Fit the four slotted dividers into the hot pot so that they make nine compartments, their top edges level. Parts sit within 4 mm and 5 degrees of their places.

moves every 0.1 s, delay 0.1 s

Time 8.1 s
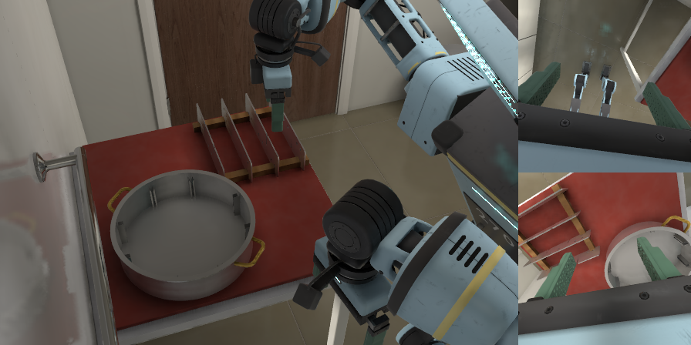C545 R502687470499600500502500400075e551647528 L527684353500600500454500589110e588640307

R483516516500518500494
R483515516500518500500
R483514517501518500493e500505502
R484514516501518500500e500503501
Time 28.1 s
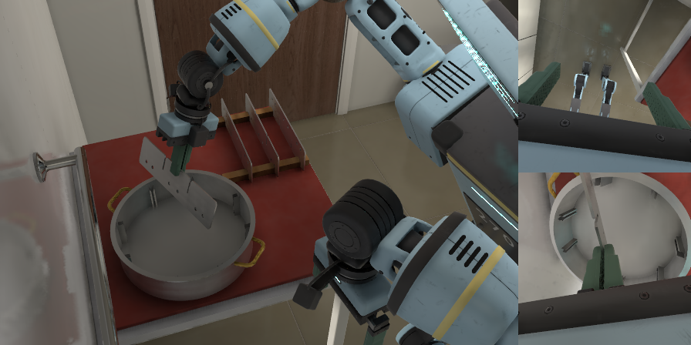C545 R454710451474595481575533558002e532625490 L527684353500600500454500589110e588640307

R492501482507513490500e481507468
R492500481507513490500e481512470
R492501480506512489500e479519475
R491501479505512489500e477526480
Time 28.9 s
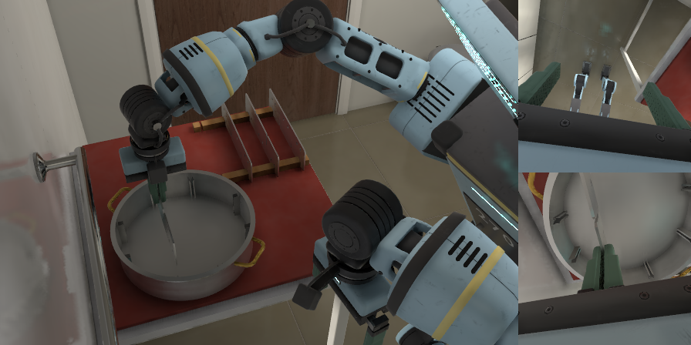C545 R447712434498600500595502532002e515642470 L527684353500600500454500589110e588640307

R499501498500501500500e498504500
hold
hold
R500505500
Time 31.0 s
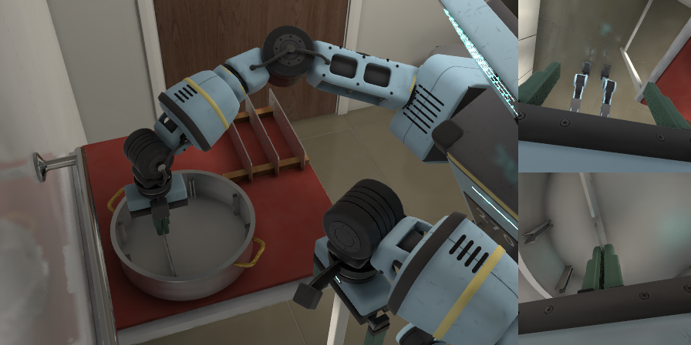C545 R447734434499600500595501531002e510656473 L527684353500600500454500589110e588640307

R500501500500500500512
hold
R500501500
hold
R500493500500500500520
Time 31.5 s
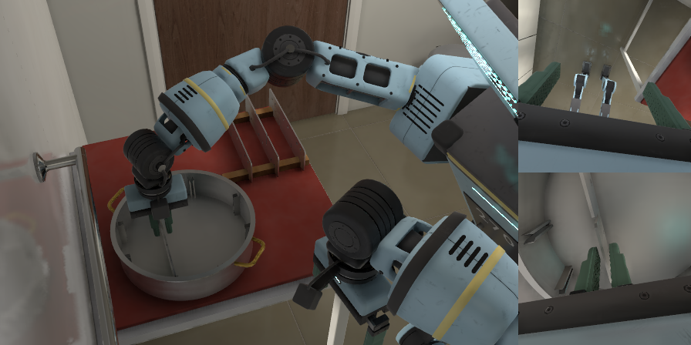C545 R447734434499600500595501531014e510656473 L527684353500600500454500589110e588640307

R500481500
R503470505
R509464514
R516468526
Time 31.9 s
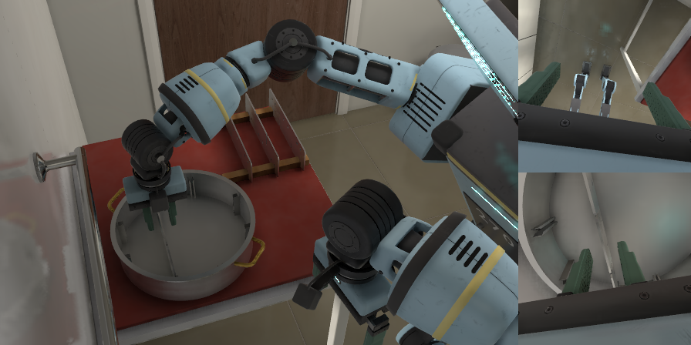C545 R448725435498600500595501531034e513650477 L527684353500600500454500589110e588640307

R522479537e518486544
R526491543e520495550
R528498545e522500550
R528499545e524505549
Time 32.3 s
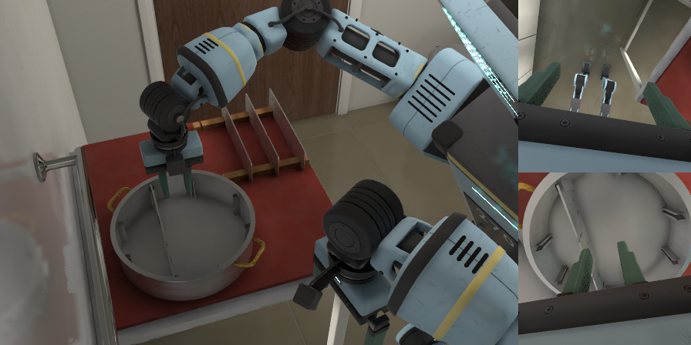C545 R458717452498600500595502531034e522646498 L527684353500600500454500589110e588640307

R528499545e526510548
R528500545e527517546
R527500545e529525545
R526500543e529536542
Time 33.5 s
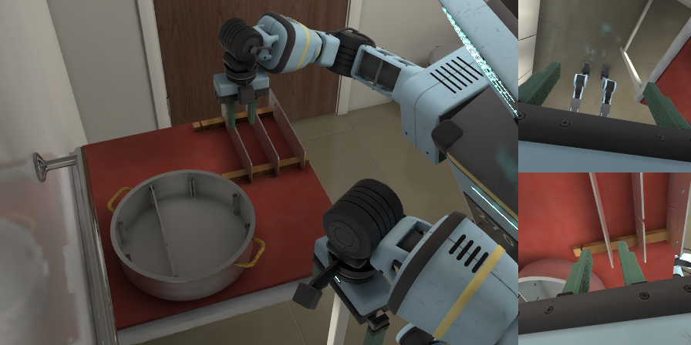C545 R489717502499600500595501531034e554695535 L527684353500600500454500589110e588640307

R521507536e531506512
R521513535501501500500e532509510
R513519522e525503508
R505519509e514498505
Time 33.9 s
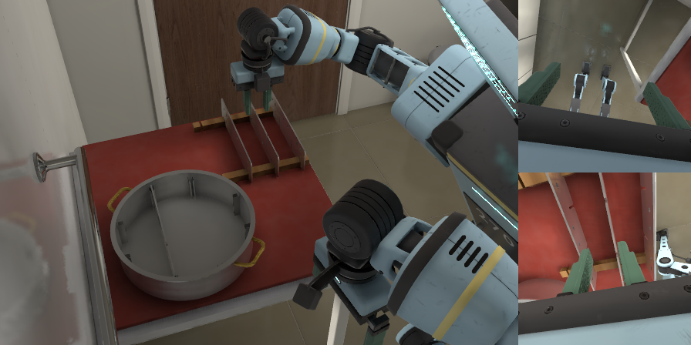C545 R498722516499600500595501530034e566698539 L527684353500600500454500589110e588640307

R501511502
hold
hold
R500509498500500499500e501497501
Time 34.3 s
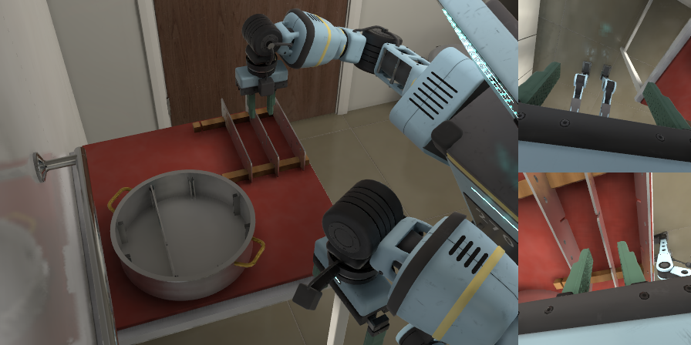C545 R498726517499600501595501530034e568697539 L527684353500600500454500589110e588640307

R500517497e505493503
R501522498499500499500
R501523499499499500489
R500522500
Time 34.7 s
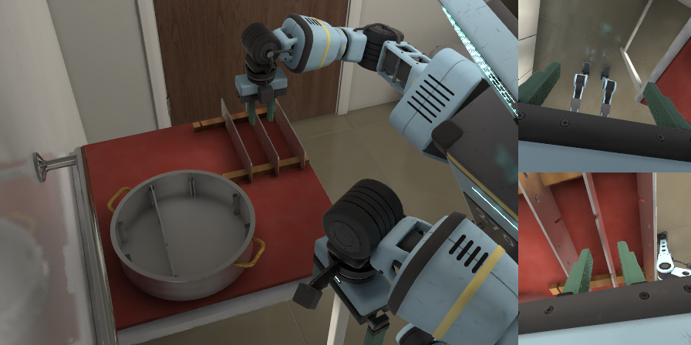C545 R498733516500600500595500530034e570696540 L527684353500600500454500589110e588640307

R500517500500500500500
R500510499
hold
R500500500
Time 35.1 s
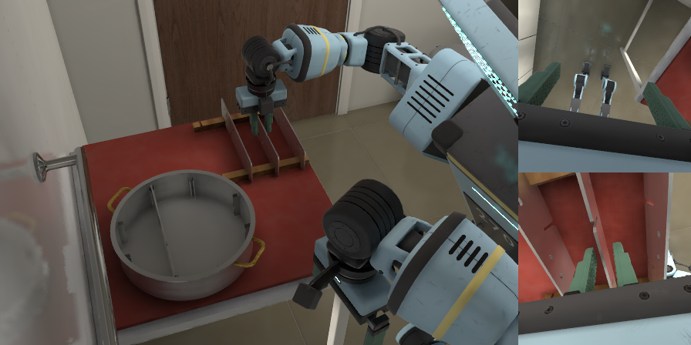C545 R498739516500600500595500530023e571697540 L527684353500600500454500589110e588640307

R500499500500500500477
hold
R500500500
hold
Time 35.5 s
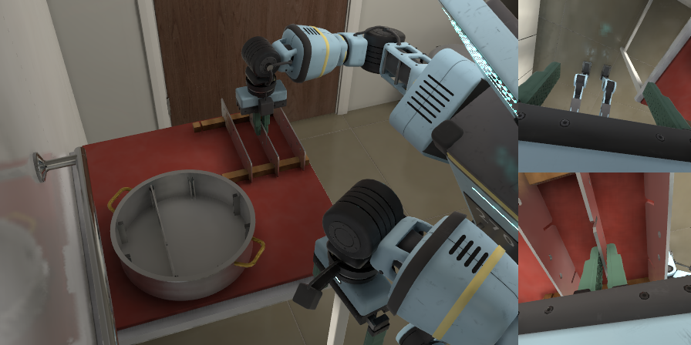C545 R498739516500600500595500530003e571697540 L527684353500600500454500589110e588640307

R500498500
R500490500
R500479500
R499466497
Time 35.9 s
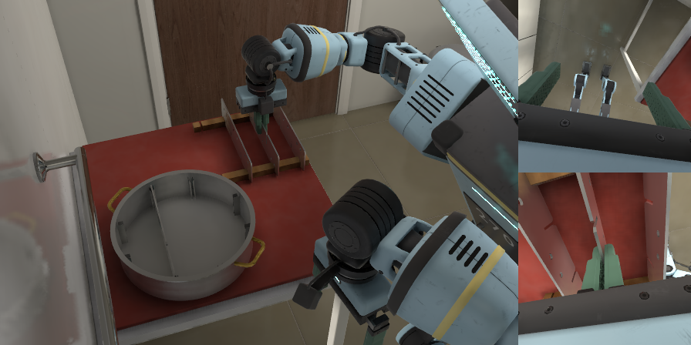C545 R498736516500600500595500530003e570696540 L527684353500600500454500589110e588640307

R497457493e486481500
R492458482e478475498
R488464470
R484473460
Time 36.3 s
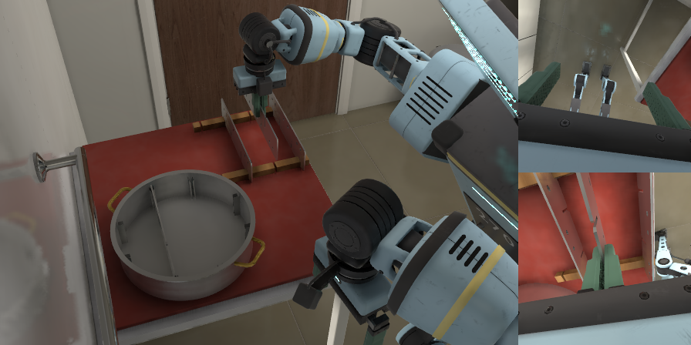C545 R496719510500600500595500530003e561688539 L527684353500600500454500589110e588640307

R483484455
R482492453
R481496451
R481499452
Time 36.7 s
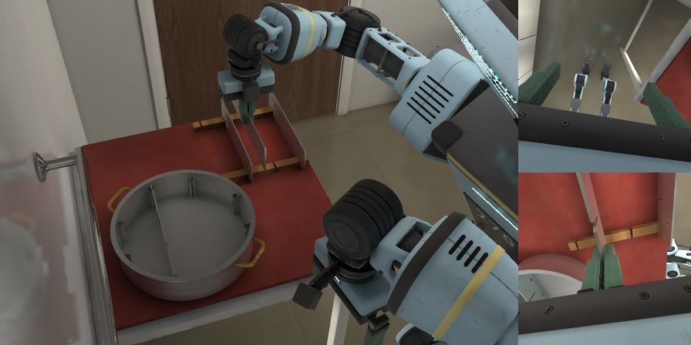C545 R488713491500600500595500530003e547678533 L527684353500600500454500589110e588640307

R481500452
R481500452
R481500451
R481501452
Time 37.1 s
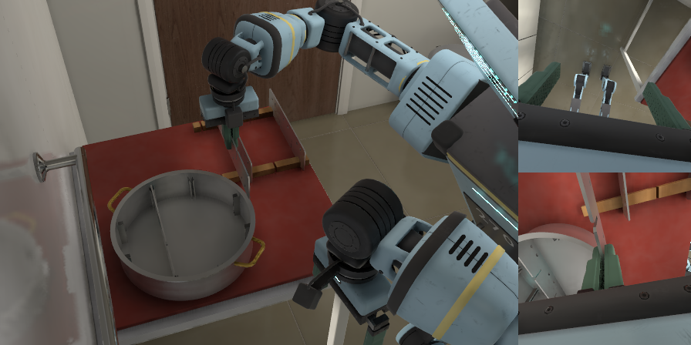C545 R480713470500600500595500530003e533667521 L527684353500600500454500589110e588640307

R481502452
R481503452e473488463
R483504456
R487508466
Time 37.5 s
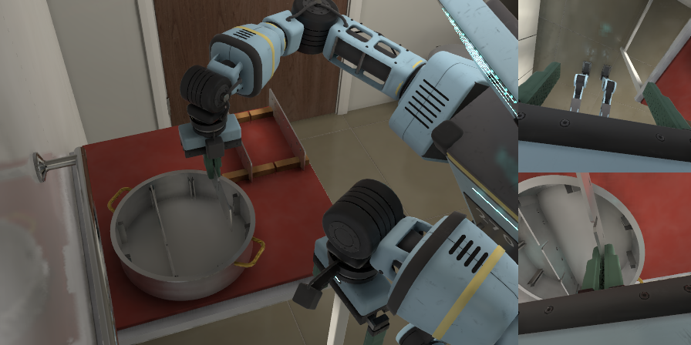C545 R471714448500600500595500531003e521661505 L527684353500600500454500589110e588640307

R491509478
R495506489
hold
hold
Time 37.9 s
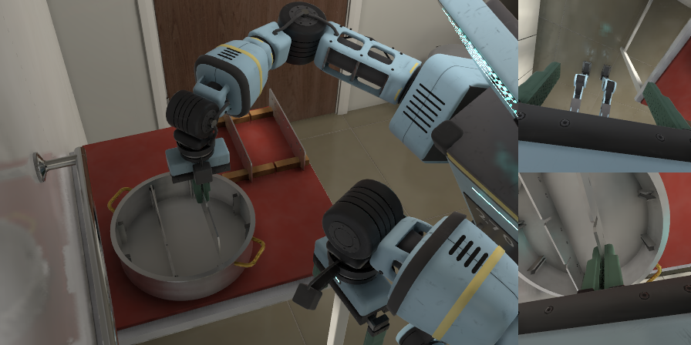C545 R468717440500600500595500530003e518660500 L527684353500600500454500589110e588640307

hold
hold
R500505501
R500511501
R501514501
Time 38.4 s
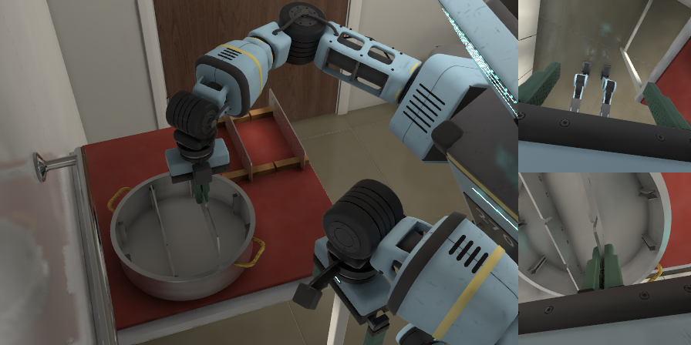C545 R468718440499600500595500531003e518661500 L527684353500600500454500589110e588640307

R501514501
R500516500
R500517500
R500520500
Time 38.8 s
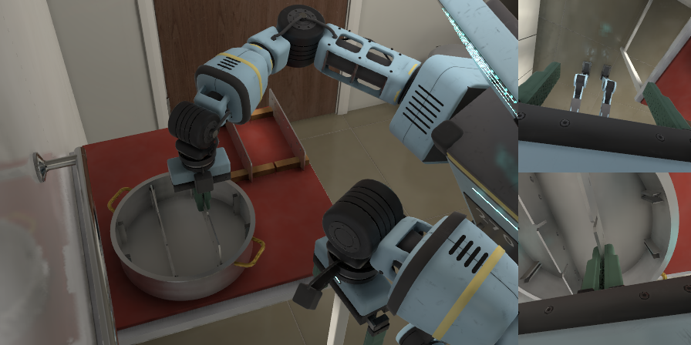C545 R468725440500600500595500531003e517663500 L527684353500600500454500589110e588640307

R500522500e498511500
R500521500
R500519500
R500514500
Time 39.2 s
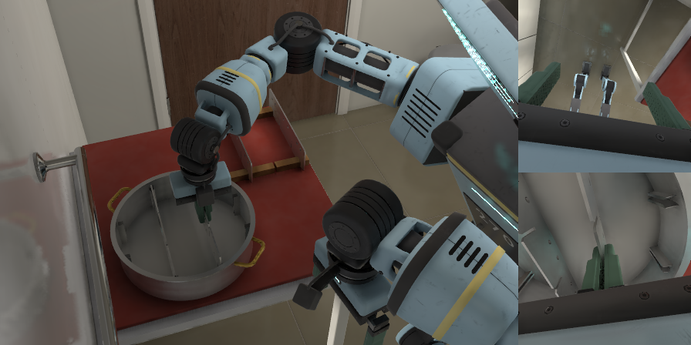C545 R468736440500600500595500531003e516666499 L527684353500600500454500589110e588640307

R500510500
R500505500
hold
hold
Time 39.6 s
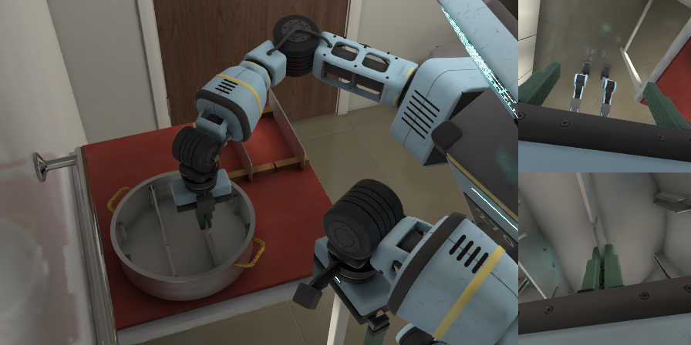C545 R468738440499600500595501531003e516667499 L527684353500600500454500589110e588640307

R500502500500500500512
hold
hold
hold
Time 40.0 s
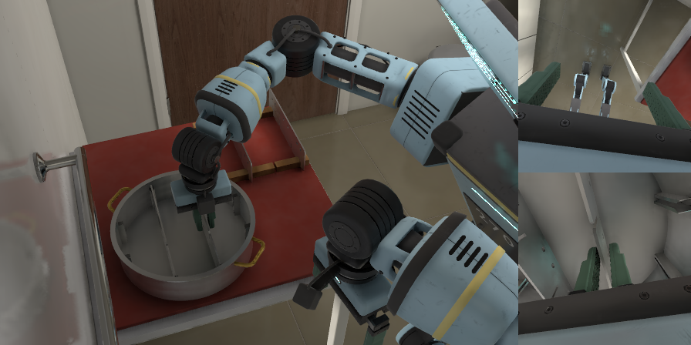C545 R468739440499600500595501531015e516667499 L527684353500600500454500589110e588640307

R500492500500500500519
R500479500
R502468507
R504463520
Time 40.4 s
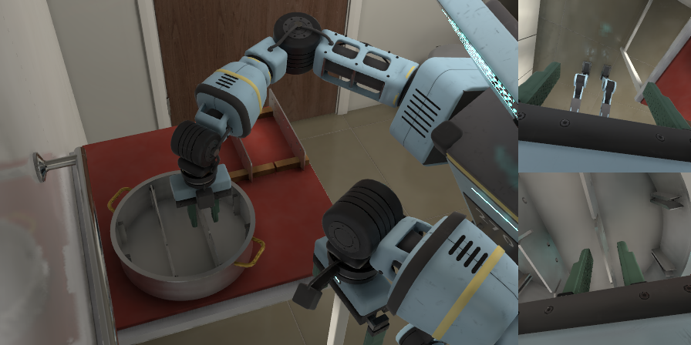C545 R468731441499600500595501531034e517664501 L527684353500600500454500589110e588640307

R507469535
R509482547e523506536
R511493553e526514538
R511498555e528517536
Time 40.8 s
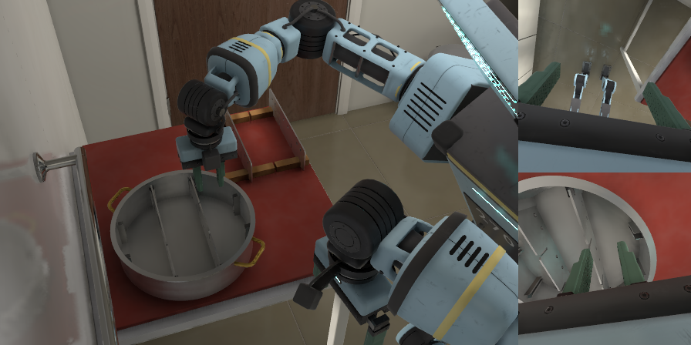C545 R472722460499600500595501531034e527666515 L527684353500600500454500589110e588640307

R511499554
R511500554
R511500554
R511501555
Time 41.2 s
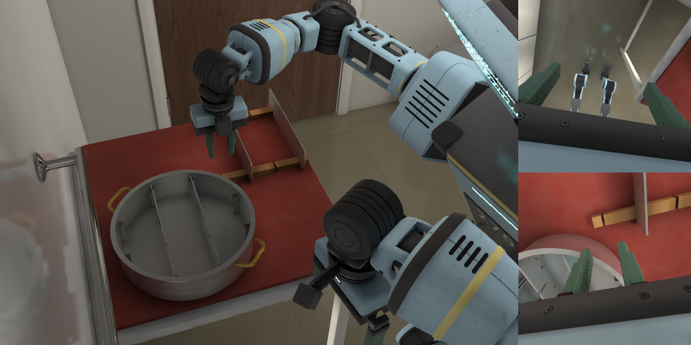C545 R478721487500600500595500531034e540674529 L527684353500600500454500589110e588640307

R510502554
R510505553
R509509545
R506513532
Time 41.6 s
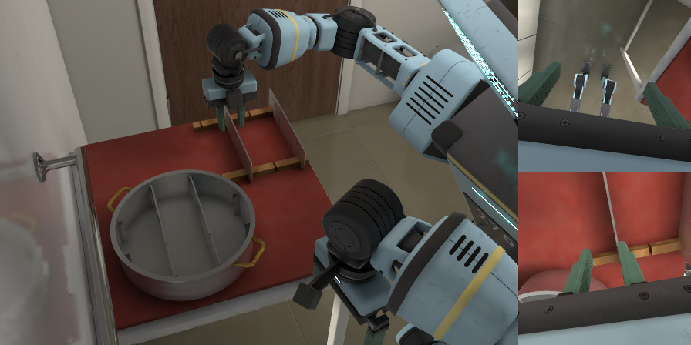C545 R482724506500600499595500530034e552683536 L527684353500600500454500589110e588640307

R503511517
R501506507
hold
hold
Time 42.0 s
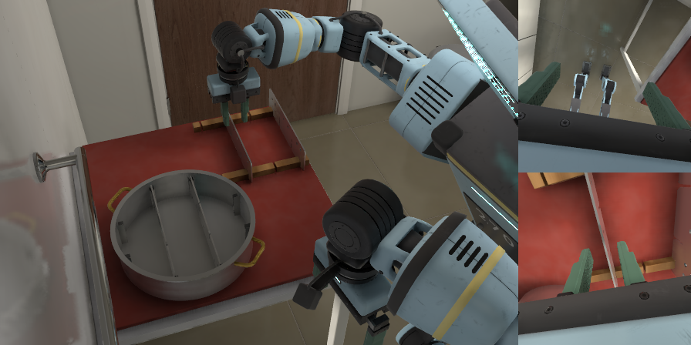C545 R483727511500600500595500530034e555685537 L527684353500600500454500589110e588640307

hold
R500508499
R500516500
R500520500e501498501
R500522500500500500490
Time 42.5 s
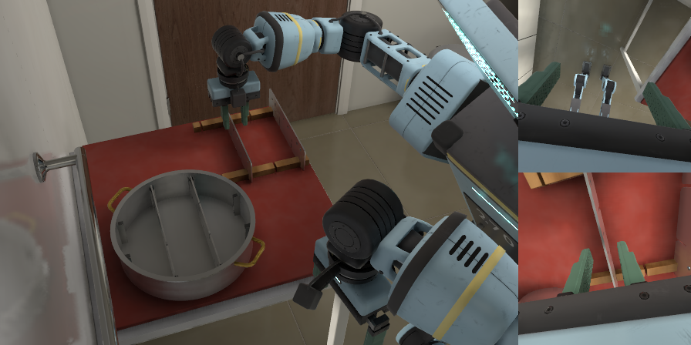C545 R483732511500600500595500530034e555685537 L527684353500600500454500589110e588640307

R500520500
R500516500
R500509500
hold
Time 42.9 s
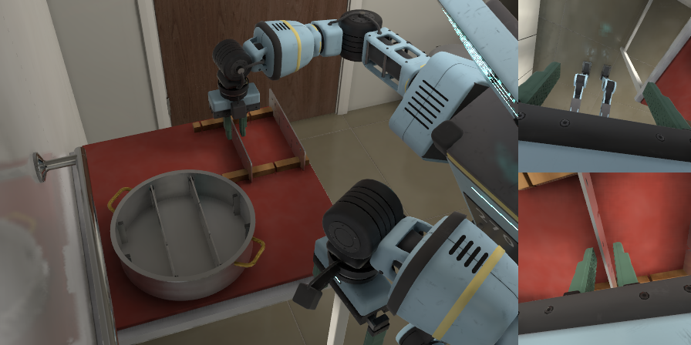C545 R483739511500600500595500531024e556685537 L527684353500600500454500589110e588640307

hold
R500500500500500500476
hold
hold
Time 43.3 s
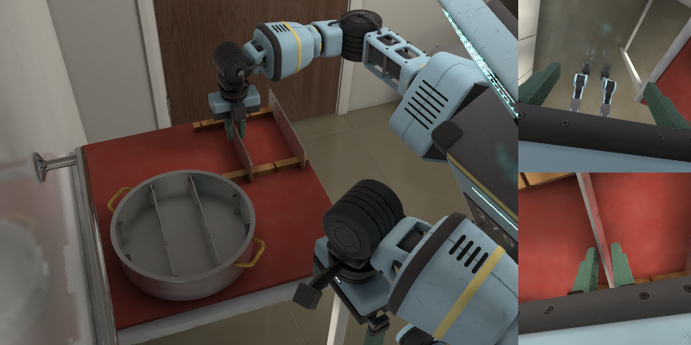C545 R483739511500600500595500531003e556685537 L527684353500600500454500589110e588640307

hold
R500498500
R500489500
R500477499
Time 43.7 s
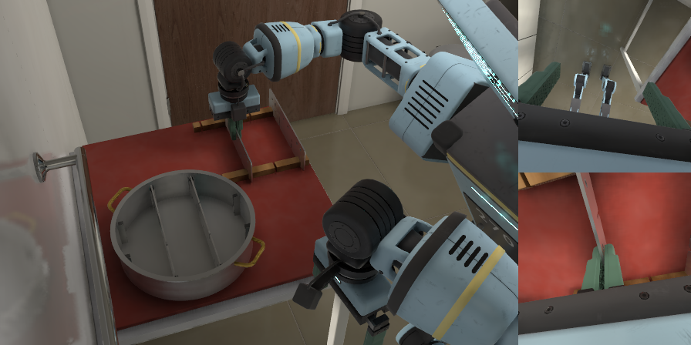C545 R483737511500600500595500531003e556685537 L527684353500600500454500589110e588640307

R499464497500495500500
R498456494500489500500
R496457485500485500500
R494463477500482500500
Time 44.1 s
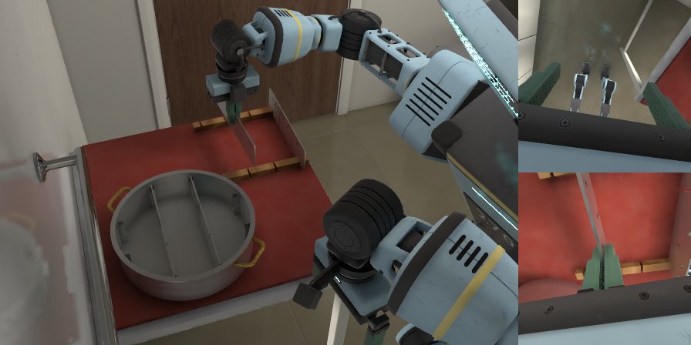C545 R482721508500600500590500543003e552682536 L527684353500600500454500589110e588640307

R492472470501481500500
R492481465500481500500
R491488463500481500500
R491493463500482500500
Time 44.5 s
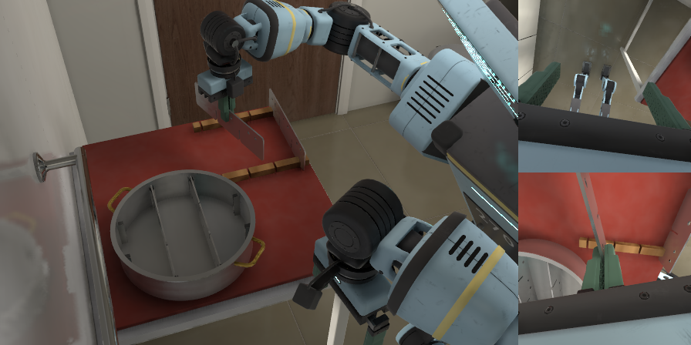C545 R478711493500600501574500567003e543675531 L527684353500600500454500589110e588640307

R491497464500482500500
R491499464499481500500
R491499464499481500500
R491499464500481500500
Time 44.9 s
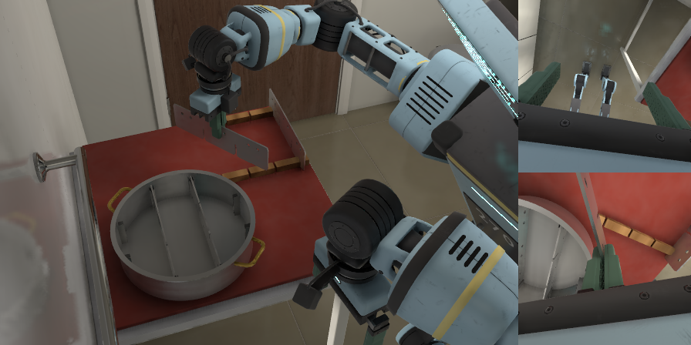C545 R474710477500600500552500585003e535668524 L527684353500600500454500589110e588640307

R491500465500482500500e481490480
R491500464500481500500
R491500464500481500500
R491499464499481500500
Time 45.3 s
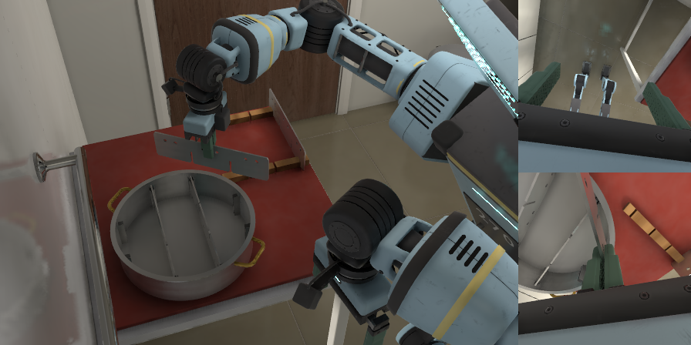C545 R470710462500600501526499597003e526663514 L527684353500600500454500589110e588640307

R491500463499482500500
R491500462500482500500
R490501461500481501500e482495469
R490502460500481501500e483498468
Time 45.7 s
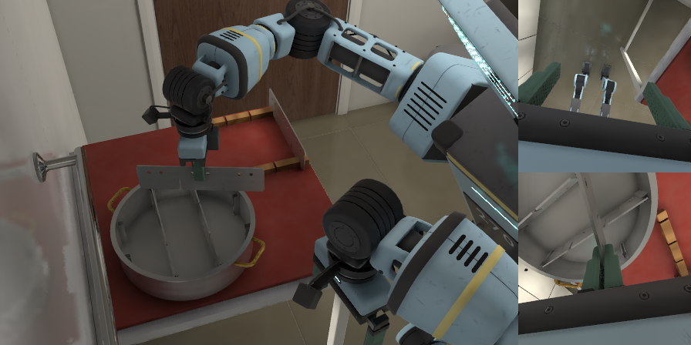C545 R466711445500600500498500600003e519660501 L527684353500600500454500589110e588640307

R489505459500482500500
R489508459499483500500
R492512468499487500500
R495514479500491500500
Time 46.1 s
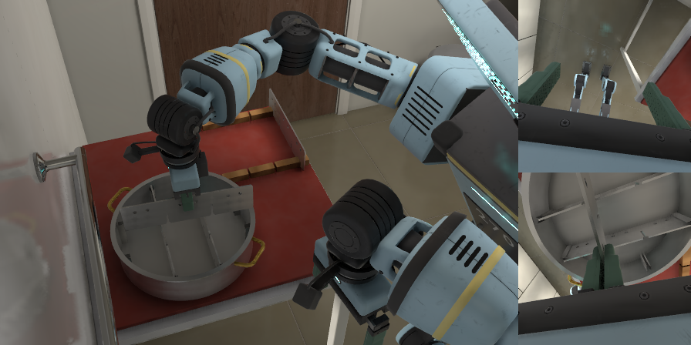C545 R461715427500600500471500596003e512659487 L527684353500600500454500589110e588640307

R498509491
R500503498
hold
hold
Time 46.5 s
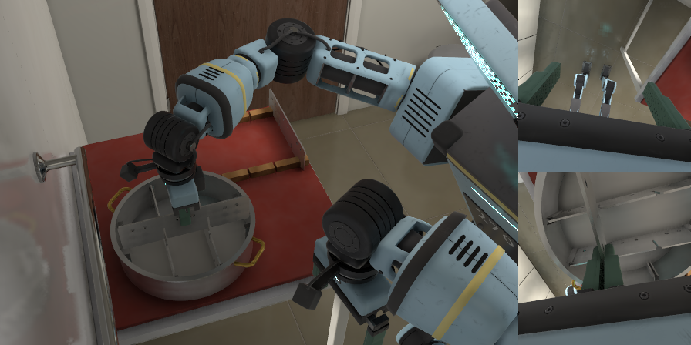C545 R461717426500600500470500595003e512660484 L527684353500600500454500589110e588640307

R499505500
R498511500
R499514500
R500513500
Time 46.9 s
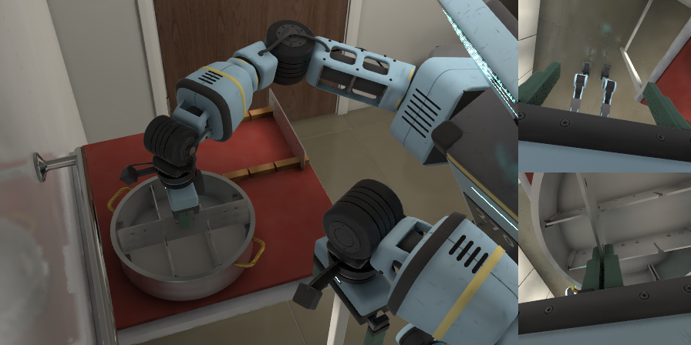C545 R460721426500600500470500595003e511661484 L527684353500600500454500589110e588640307

R500515500
R500518500e499511502
R500520500
R500522500
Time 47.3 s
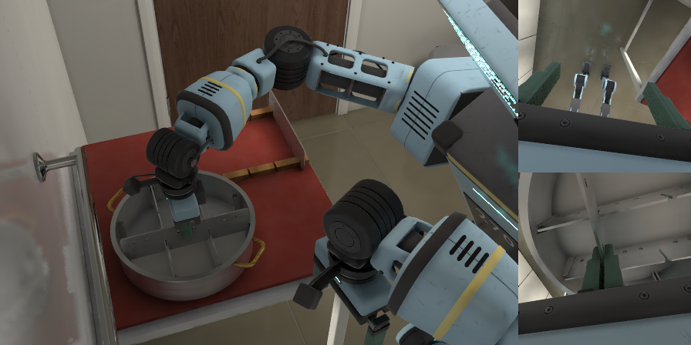C545 R460729426500600500470500595003e510665484 L527684353500600500454500589110e588640307

R500521500
R500520500
R500515500
R500510500
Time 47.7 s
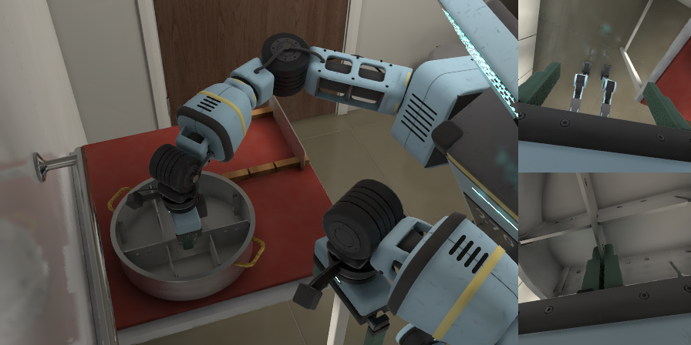C545 R460737426500600500469500595003e510668484 L527684353500600500454500589110e588640307

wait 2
R500501500
hold
R500501501500500500512
hold
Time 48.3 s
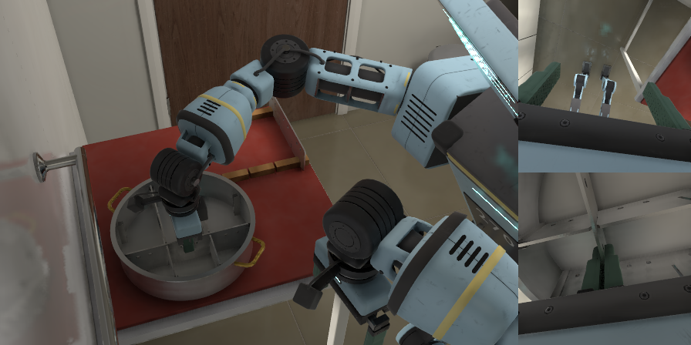C545 R460738426500600500469500595003e510668484 L527684353500600500454500589110e588640307

hold
hold
R500498499500500500519
R500488499500501500500
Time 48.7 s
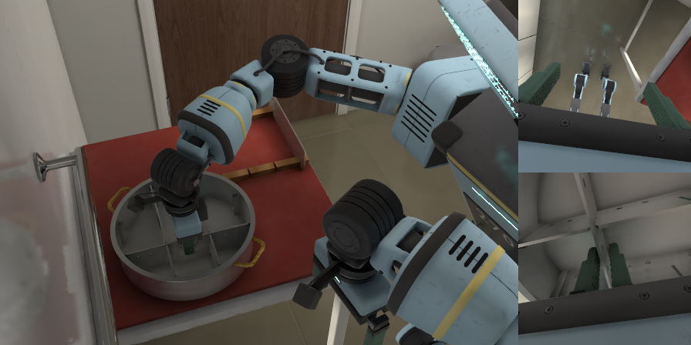C545 R460738426500600501469499595029e510668484 L527684353500600500454500589110e588640307

R501475501500502500500
R506466510500508500500e506487514
R511464521500514500500e511487526
R517473532500517500500e515493536
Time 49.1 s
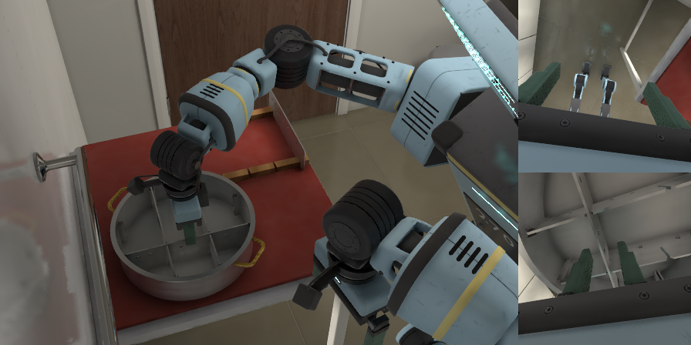C545 R463725430500600500481500598034e513663490 L527684353500600500454500589110e588640307

R522486540500518500500
R524495543500518500500
R523499541500518499500
R522500538500518499500
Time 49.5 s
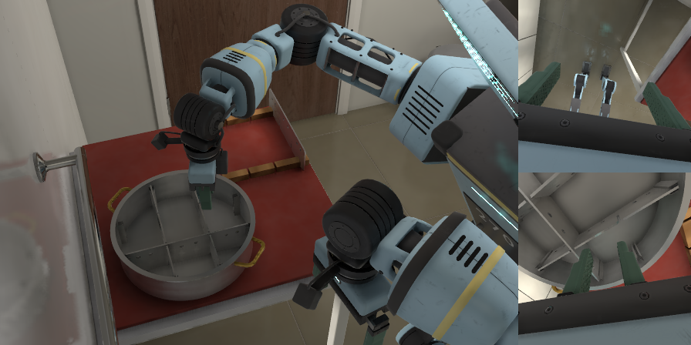C545 R473721448500600500508500600034e522664508 L527684353500600500454500589110e588640307

R521500538500518499500
R521500538501519500500
R521500537501519500500
R521500536500518499500
